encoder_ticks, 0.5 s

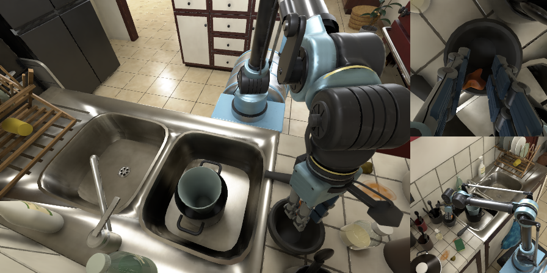R joints -16 10 102 4 80 156, 891 199 964, 14 11 -99, 64 -77 1, 30. Camera 1054 63 1385, -56 -25 -79, -32 94 -7
1866,2167,3205,2089,2961,3822,30

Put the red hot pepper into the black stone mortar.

1866,2193,3198,2079,2979,3824,27
